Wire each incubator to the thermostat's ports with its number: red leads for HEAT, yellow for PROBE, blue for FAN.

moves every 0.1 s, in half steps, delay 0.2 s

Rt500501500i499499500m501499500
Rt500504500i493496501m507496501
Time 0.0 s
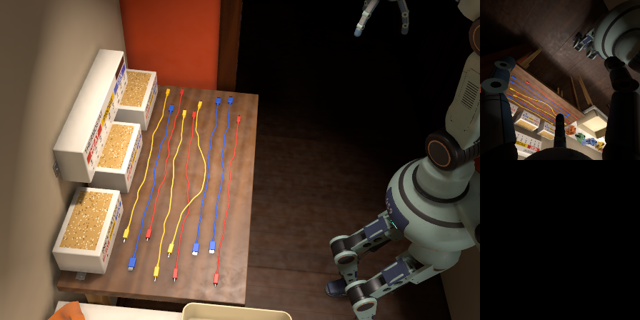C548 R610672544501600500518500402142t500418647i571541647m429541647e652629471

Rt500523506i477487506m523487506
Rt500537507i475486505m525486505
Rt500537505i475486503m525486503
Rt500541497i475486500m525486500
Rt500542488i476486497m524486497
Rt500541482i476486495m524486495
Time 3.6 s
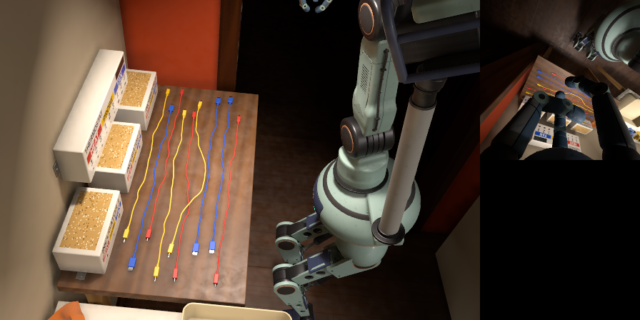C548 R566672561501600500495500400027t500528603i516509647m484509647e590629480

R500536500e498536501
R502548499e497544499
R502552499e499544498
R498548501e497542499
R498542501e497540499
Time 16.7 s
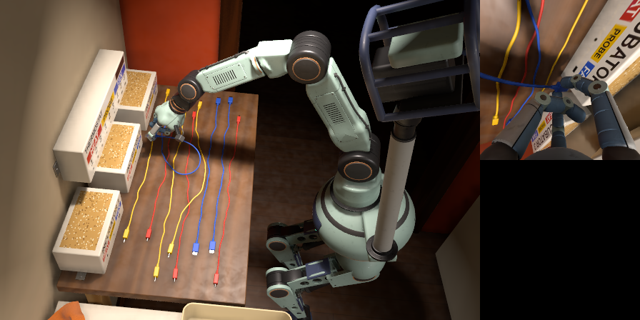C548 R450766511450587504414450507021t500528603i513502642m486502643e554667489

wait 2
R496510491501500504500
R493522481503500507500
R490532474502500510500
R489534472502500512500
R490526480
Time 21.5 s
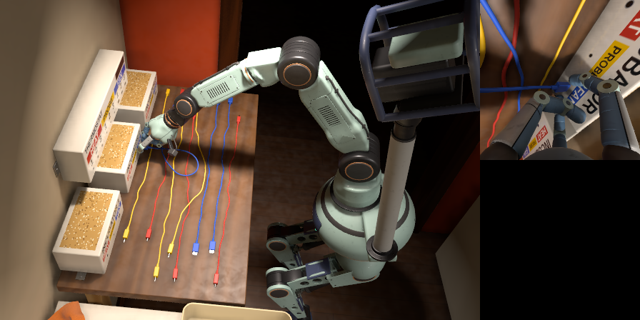C548 R444773505443582504418443506036t500528602i522512646m478512646e549671488

Ri498501501
Ri494499500m504498500
Ri492498500
Ri490497499
Ri498498500
Ri502499499
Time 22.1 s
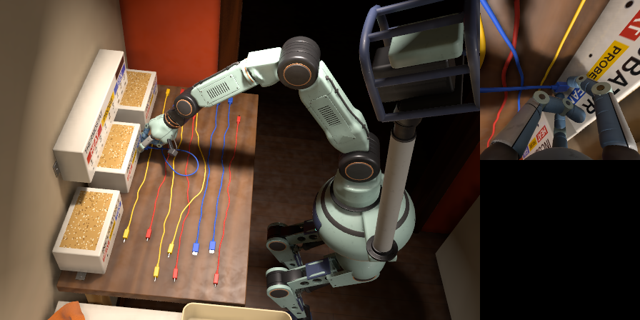C548 R444773505443582504418443506029t500528603i516511647m481510647e549671488

R500500500i505500499
Ri506501498
Ri502501500
hold
Ri498500501
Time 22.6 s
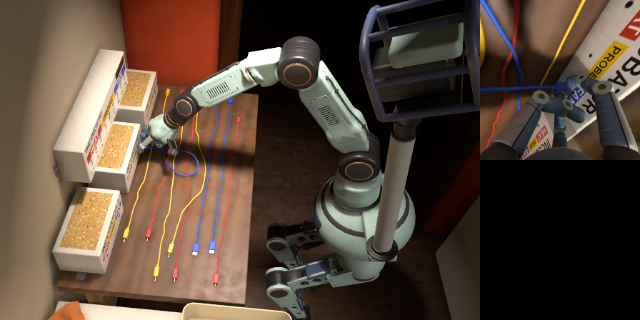C548 R444773505443582504418443506031t500528603i520510646m482510647e549671488

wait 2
R508486499
R517470494
R520462473
R518466446
R508480420499500498500
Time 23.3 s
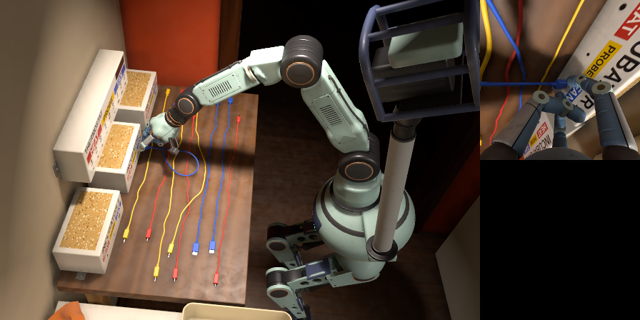C548 R446769504443582504418443506030t500528603i518510647m482510647e553668487

R499492400
R494500393499502498500
R493498391499502498500
R494498393499500498500
R496498393
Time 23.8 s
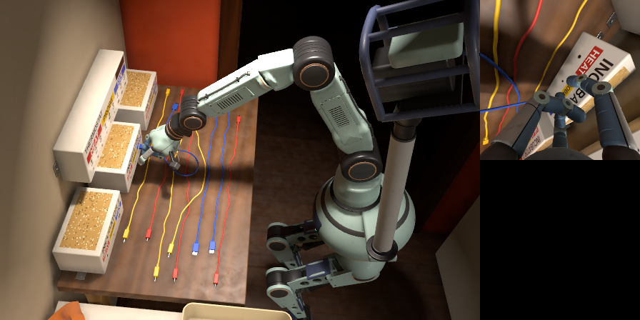C548 R447765480444583505418444506030t500528603i518510647m482510647e555666479

R495498391499500498500
R493498391
R496500393
R496500393497500499500
R495502395
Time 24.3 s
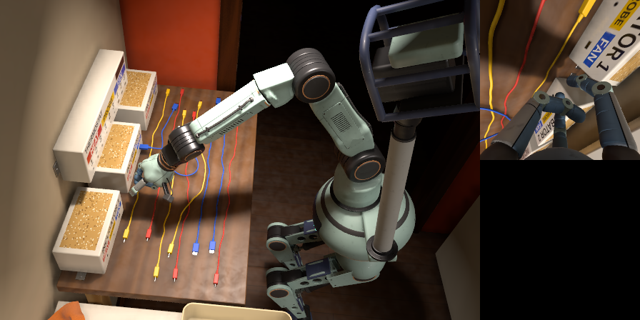C548 R446765450445583505417445506030t500528603i518510647m482510647e552669469

R494508404499500498500
R497522441
R500532478
R501522497
R500508500
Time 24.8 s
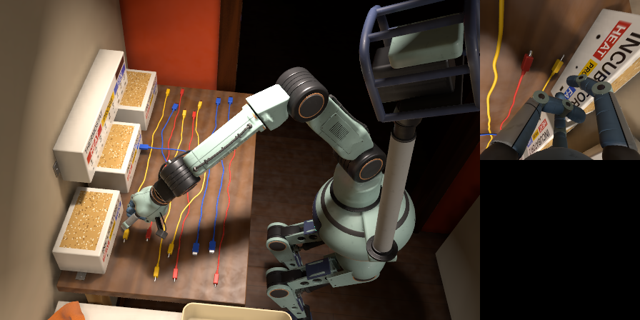C548 R445768428446584505416446507030t500528603i518510647m482510647e547675460

hold
hold
hold
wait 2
R488506509
R479514518
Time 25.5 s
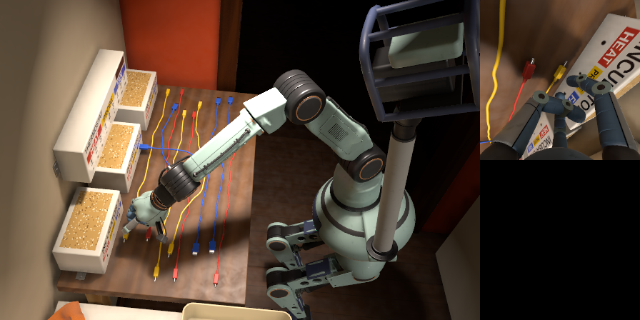C548 R445770428446584504416446507030t500528603i518510647m482510647e547675460

R472522523
R474526521501500502500
R482526513
R495526504
R506522500
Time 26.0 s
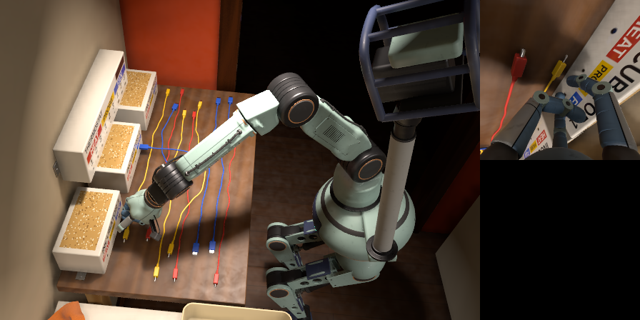C548 R439775432446584505416445506030t500528603i518510647m482510647e542679461

R515518499
R525508497
R535502497
R537496497
R533490498
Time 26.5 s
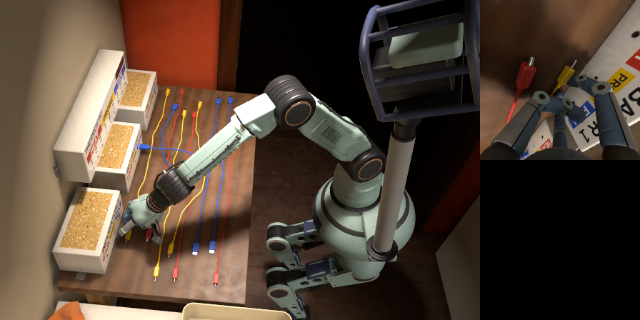C548 R443779432445584504417445506030t500528603i518510647m482510647e543678461

R516474498
R501462497499498498500
R497470499499484498500
R498486501500470500500
R498494501500464500500
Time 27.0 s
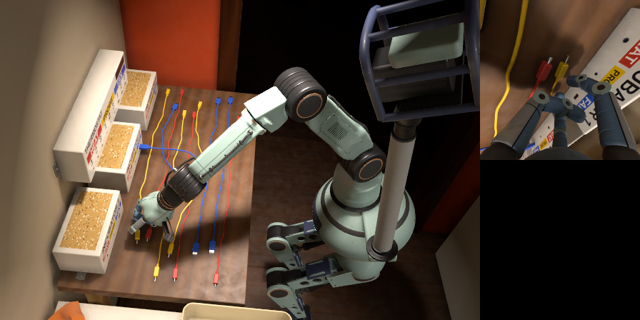C548 R448773432446584503416446505030t500528603i518510647m482510647e548673463

R498496501499462498500
R498496501501460497500
R498496501501460497500
R498496501499460498500
R497496499500460500500
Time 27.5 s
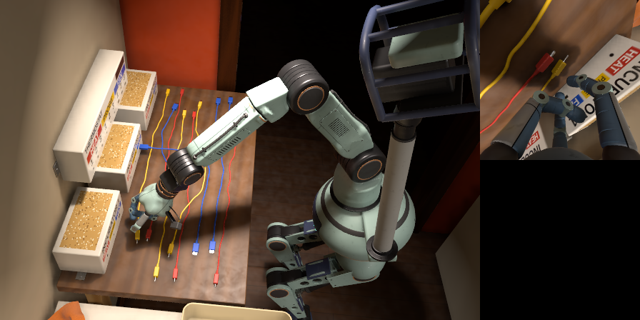C548 R448772431449585485419447476030t500528603i518510647m482510647e548672467

R497494499500460500500
R497494499500462500500
R497494499500460500500
R497496499500460500500
R497496499500462500500
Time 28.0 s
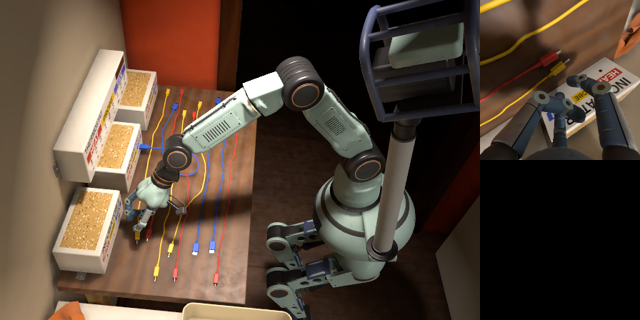C548 R447770431458585468432447449030t500528603i518510647m482510647e546673471

R496496500502462499500
R496496500502460499500
R497496499502462499500
R497496499500462500500
R497494499500462500500
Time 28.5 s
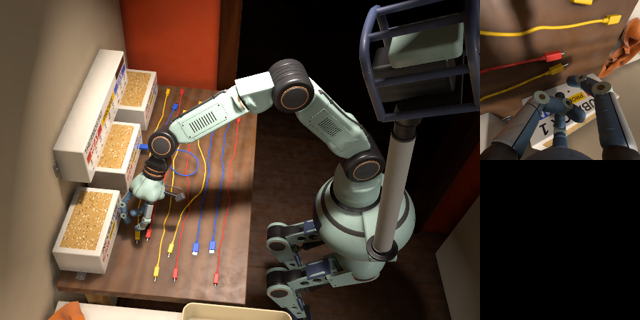C548 R447769431473586456455448427030t500528603i518510647m482510647e541678472

R498498501502462499500
R496498500502462499500
R496498500500462500500
R497502499500464500500
R499510498500476500500
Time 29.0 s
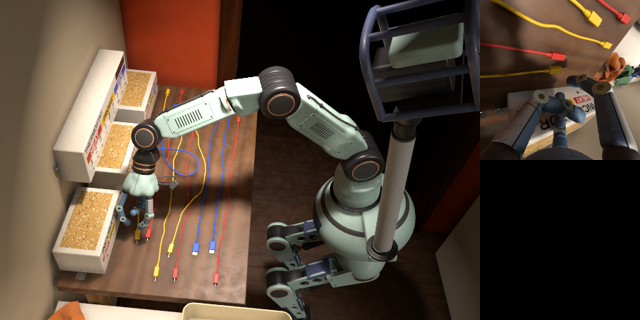C548 R447768430490586450483450415030t500528603i518510647m482510647e533686473

R499516498500490500500
R500510500500496500500
R500504500
hold
hold
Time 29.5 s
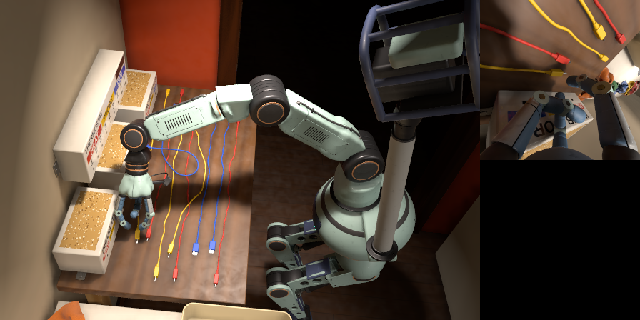C548 R447770430498586450497450414030t500528603i518510647m482510647e530690472

hold
hold
hold
R504508488500496500500
R510516475502490499500
R515524465502486499500
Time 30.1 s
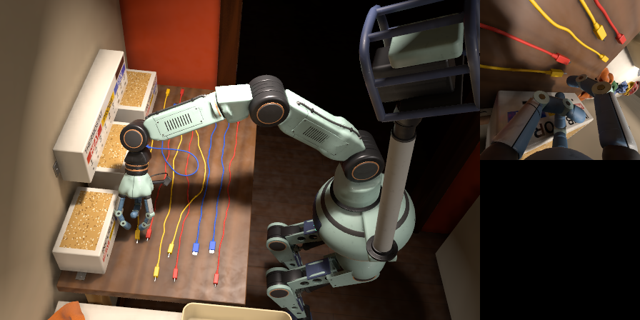C548 R447771430498586450497449414030t500528603i518510647m482510647e530690472

R513526461500484500500
R508526471500488500500
R504526488500494500500
R498520501
R493514509
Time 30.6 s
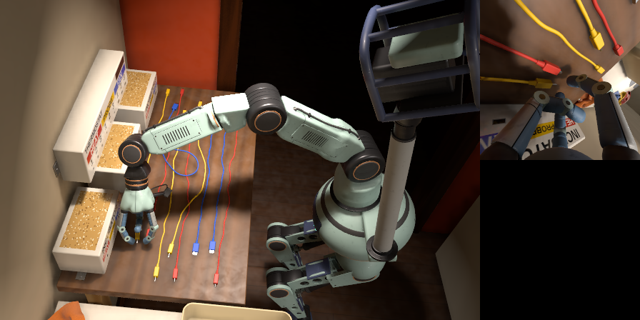C548 R450777421504587451507450413030t500528603i518510647m482510647e528694468

R487508518
R488502526
R492500529
R494500530m499499500
R497500527m498499500
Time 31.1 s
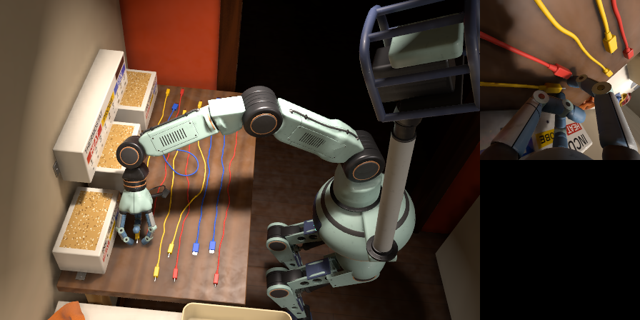C548 R448780426505587450507450414030t500528603i518511647m482511647e526697470

R499502520
R500502511
hold
Rm501498500
Ri500498500m502497500
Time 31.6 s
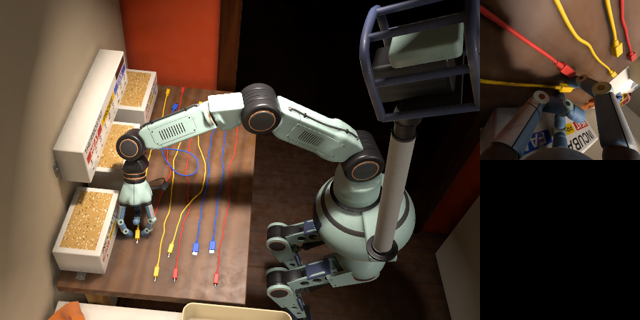C548 R447780431505587450507450414031t500528603i518511647m481511647e526697472

Rm503497500
Ri501498500m503496499
Rm504496499
R500502500
Ri500501500m499500500
R499502498500498500500m498501499
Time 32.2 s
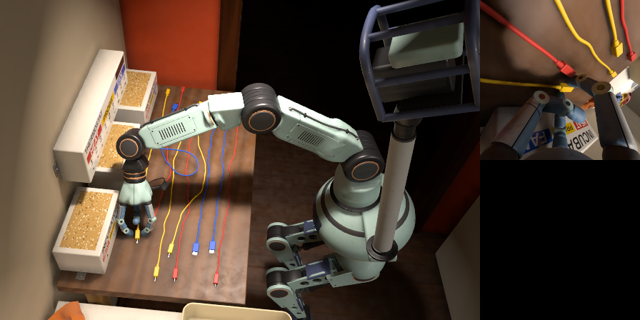C548 R447780431504587450507450414029t500528603i519510647m483510647e526697472

R499500496500496500500i499502500m496502499
Rm495503499
Rm499501500
Ri500499500m501499501
hold
hold
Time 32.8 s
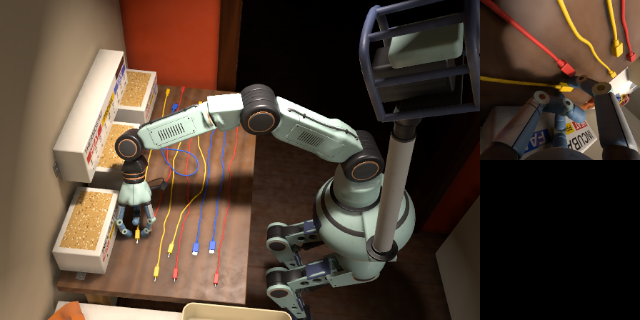C548 R447780430505587450509450414031t500528603i518511647m481511647e525697472

hold
Rm501500500
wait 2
Ri484490495m515491496
Ri480488488m520488488
Ri480488487m520488487
Ri479490486m521490486
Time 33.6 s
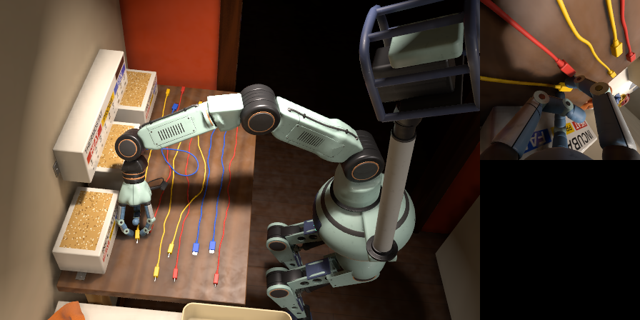C548 R447779430505587450509450414019t500528603i511505645m488505645e525697472

R500500500i478495485m522495485
Ri476499485m524498485
hold
Rt500500499
hold
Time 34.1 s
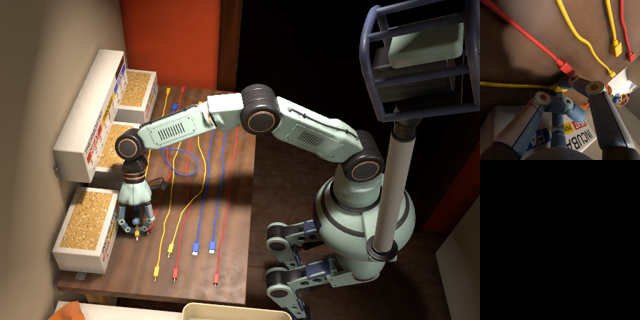C548 R447779430505587450509450414017t500528603i510500642m489501642e525697472

hold
R500486500500506500500
R503470501500514500500
R505456502500522500500
R508450504500528500500
R511458507500534500500
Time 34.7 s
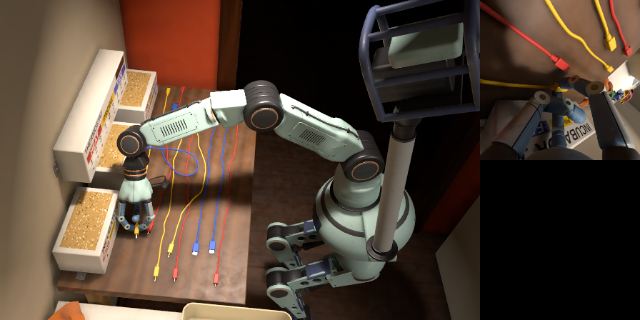C548 R447774431500587450500450413017t500528602i510500642m489501642e529692473

R516468509500536500500
R519474510500536500500
R521476511500538500500
R521476511502538499500
R521476511502538499500
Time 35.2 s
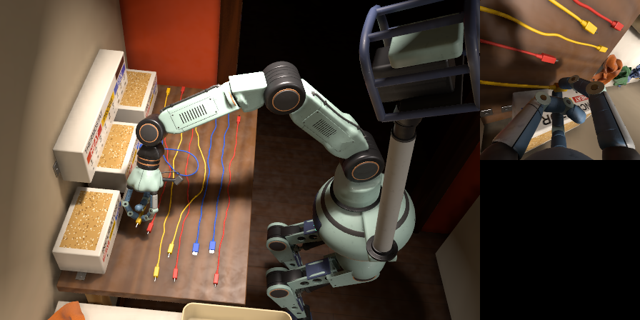C548 R451765433483586453471450418017t500528602i510500642m489501642e541677474

R521476511499538498500
R522476513499538498500
R522478513502538499500
R520478514502536499500
R518480515500536500500
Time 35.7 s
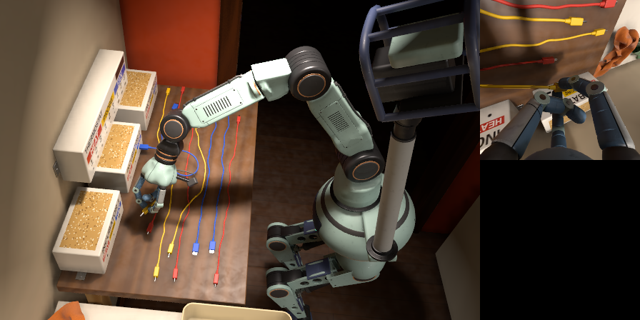C548 R456758437468587462444450434017t500528602i510500642m489501642e554667475

R517484517500538500500
R517484517500538500500
R515486518502538499500
R515488522501538497500
R514490531499538498500
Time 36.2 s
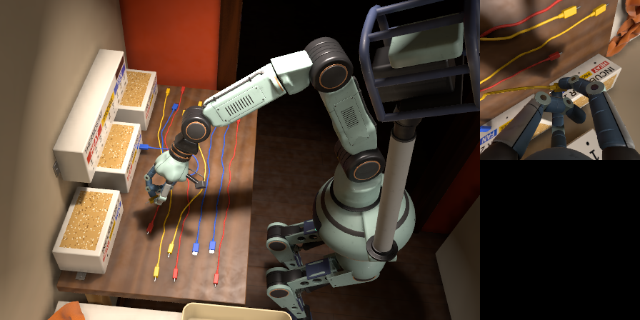C548 R461753442456587476425450457017t500528602i510500642m489501642e564661476

R512494560500538500500
R512504589500538500500
R504514603500534500500
R497522606502532499500
R494524603502532499500
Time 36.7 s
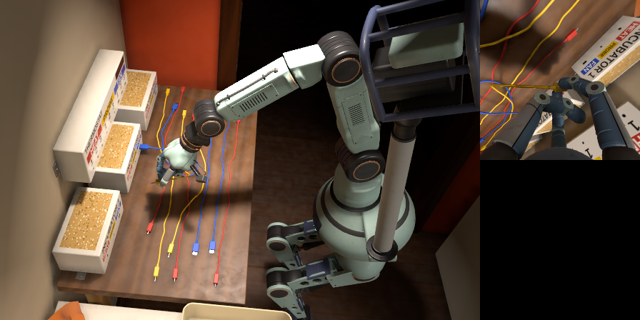C548 R463754461451587491415450485017t500528602i510500642m489501642e570658478

R490526600502532499500
R482526588502524499500
R470526575500516500500
R462526559
R460524547
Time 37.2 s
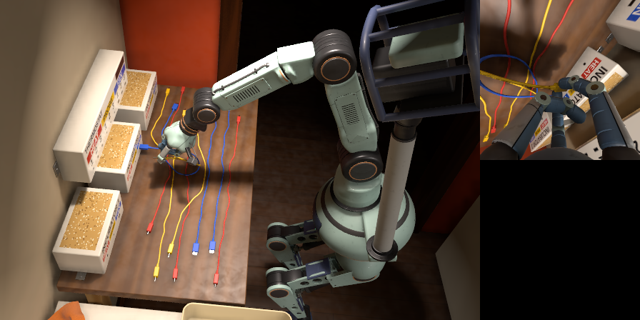C548 R459760486451587503413450506017t500528602i510500642m489501642e564661482

R465520537
R472516528
R484508515
hold
hold
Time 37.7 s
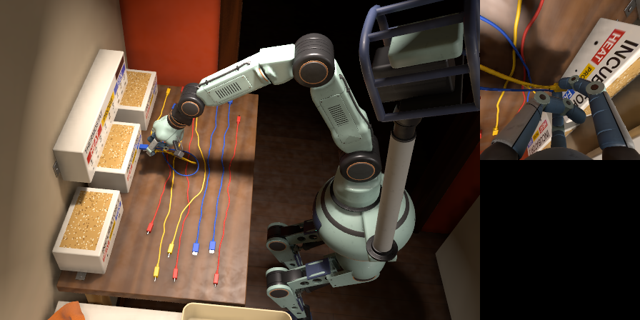C548 R451765495451587504413451507017t500528602i510500642m489501642e556666484

R500500500
hold
hold
hold
hold
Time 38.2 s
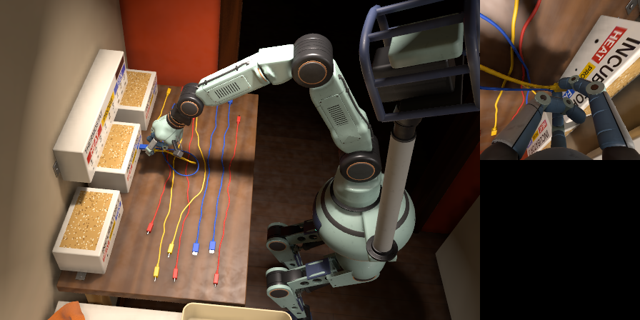C548 R450765495451587504413450507017t500528602i510500642m489501642e556666484

hold
hold
R495510491501500504500
R491522482501500508500
R486534475502500510500
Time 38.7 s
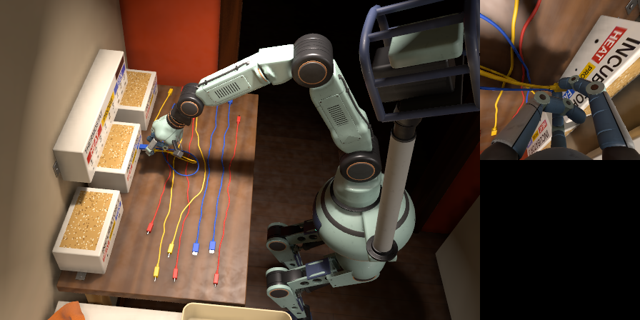C548 R450766494450586504414449507017t500528602i510500642m489501642e555666484

R484536474500500513500
R485528482
R490516491
R490504497501500502500
R494500500
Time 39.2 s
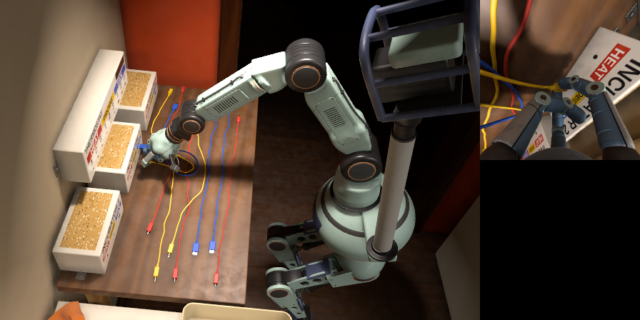C548 R446773489443582504418443506017t500528602i510500642m489501642e551669483

R494500502
R494500502
R494500500
R494500500
hold
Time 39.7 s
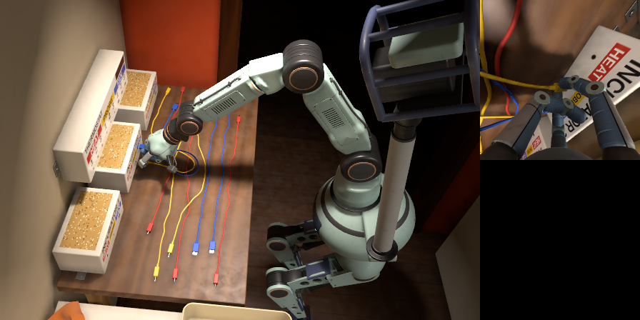C548 R445773489443582504418443506017t500528602i510500642m489501642e550670483

hold
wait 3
R494500500
R492500501
R487500500499502498500
R485498501
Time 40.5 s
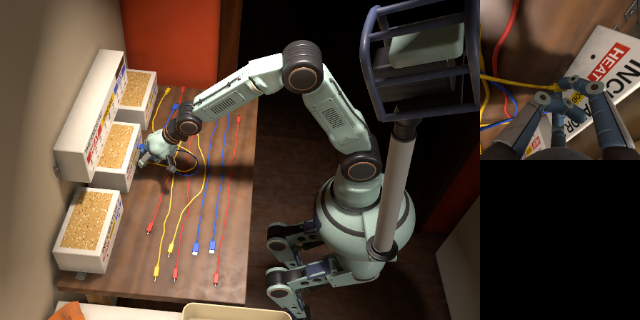C548 R444773489443582504418443506017t500528602i510499641m489500642e549670483

R487500500
R490500502500502500500
R485500501
R483500500
R481500501
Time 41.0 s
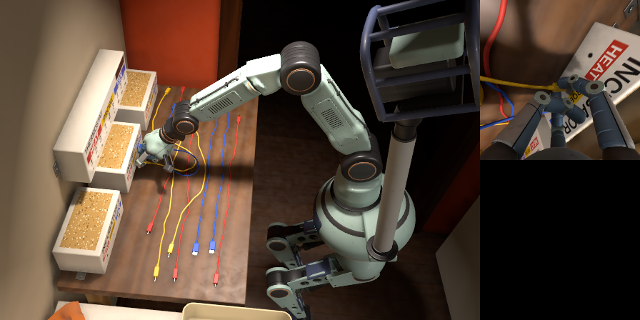C548 R442773489444583505418444508017t500528602i511497641m489499641e548671483

R480500503
R482502503
hold
hold
hold
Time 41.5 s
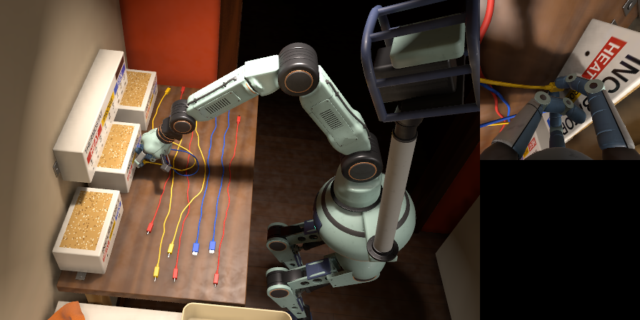C548 R440773489444583505418444508019t500528602i511494639m489495639e547672483

hold
R502502499
R509502501
R506502500
R503500501
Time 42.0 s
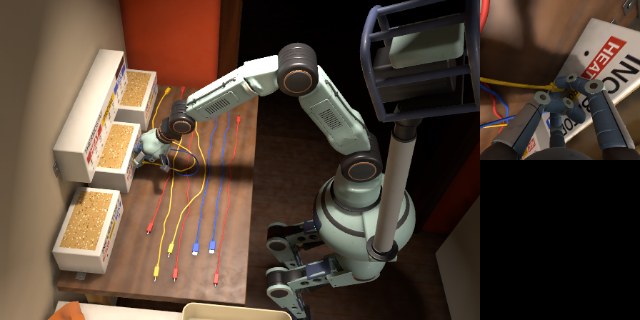C548 R441773489444583505418444508017t500528602i511497640m489498641e548671483

hold
hold
R500500500i496503497m504502497
Rt500500501i510506499m490506499
Ri510506498m490506498
Ri510505498m490505498
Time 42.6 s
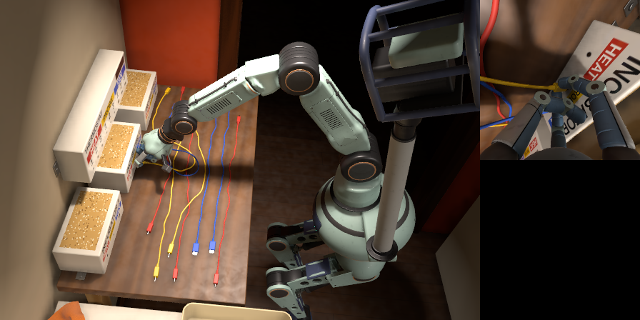C548 R442773489444583505418444508018t500528602i512500641m488501641e548671483

Ri509507503m491506503
Ri502505506m498505506
Rt500500499i496503504m504502504
Ri492502504m505501504
Ri487502502
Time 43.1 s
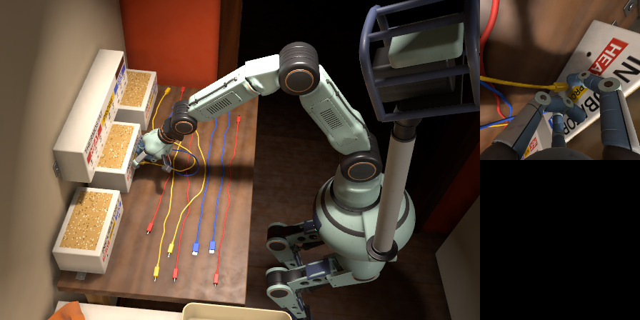C548 R442773489444583505418444508036t500528603i524508643m477510644e548671483

Ri486502501
Ri490505502
Rt500500501i498506502m501501501
Ri505508501m501501500
Ri507509500m501501500
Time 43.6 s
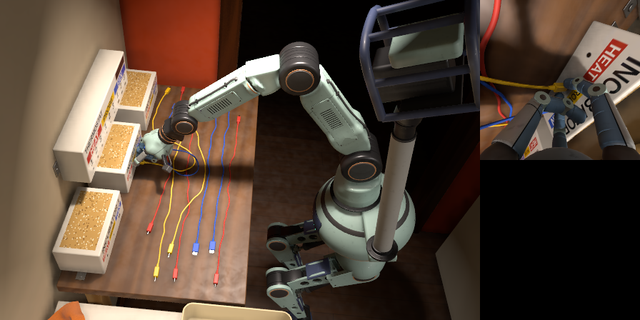C548 R442773489444583505418444508026t500528602i511508647m481510646e548671483

Ri510510500m501501500
Ri511511500
Ri514512502
Ri514512504
Ri510510505m499500500
